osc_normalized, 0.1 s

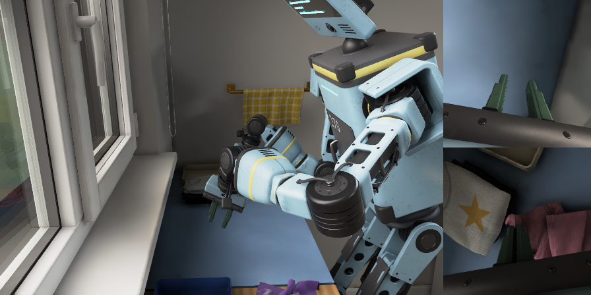R 393 -308 845, 35 -7 -93, -75 -62 -23, 3. L 475 162 892, 25 -28 -93, 90 -29 33, 30. Base. Camera 474 1174 1416, -1 -95 -30, -100 2 -3

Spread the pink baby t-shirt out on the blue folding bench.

[0.013, 0.061, 0.053, 0.009, -0.023, 0.105, 1.00, 0.000, 0.000, 0.000, 0.000, 0.000, 0.000, 0.45, 0.000, 0.000, 0.000]
